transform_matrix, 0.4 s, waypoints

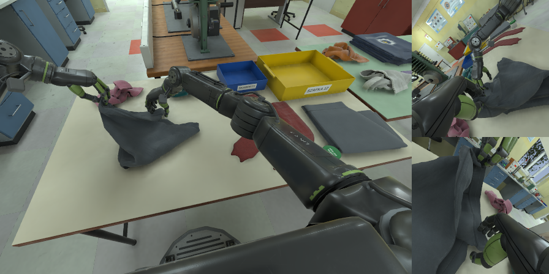R 644 80 26, 4 7 -100, 49 87 8, 50, tips 14 14 124, 21 79 125, 4 79 125, -13 79 122, -28 82 109. L 598 249 151, 4 -16 -99, -26 95 -17, 0, tips 12 -49 120, 25 -57 125, 4 -60 126, -13 -52 122, -27 -54 109. Base. Head -12 52. Camera 98 -13 516, 60 -13 -79, -21 -98 0
right matrix: -0.870 0.493 0.036 0.644 0.494 0.867 0.072 0.080 0.004 0.081 -0.997 0.026; gripper: 0.050; thumb: 0.014 0.014 0.124; index: 0.021 0.079 0.125; middle: 0.004 0.079 0.125; ring: -0.013 0.079 0.122; little: -0.028 0.082 0.109
left matrix: -0.964 -0.264 0.039 0.598 -0.266 0.950 -0.162 0.249 0.006 -0.167 -0.986 0.151; gripper: 0.000; thumb: 0.012 -0.049 0.120; index: 0.025 -0.057 0.125; middle: 0.004 -0.060 0.126; ring: -0.013 -0.052 0.122; little: -0.027 -0.054 0.109
base: 0.000 0.000 0.000
head: -0.208 0.909

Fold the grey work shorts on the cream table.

right matrix: -0.870 0.493 0.036 0.645 0.494 0.867 0.072 0.080 0.004 0.080 -0.997 0.023; thumb: 0.015 0.014 0.124; ring: -0.013 0.080 0.122
left matrix: -0.964 -0.263 0.039 0.598 -0.266 0.950 -0.163 0.249 0.006 -0.167 -0.986 0.151; thumb: 0.020 -0.076 0.103; index: 0.020 -0.037 0.116; middle: 0.005 -0.046 0.119; ring: -0.013 -0.053 0.122; little: -0.027 -0.055 0.110
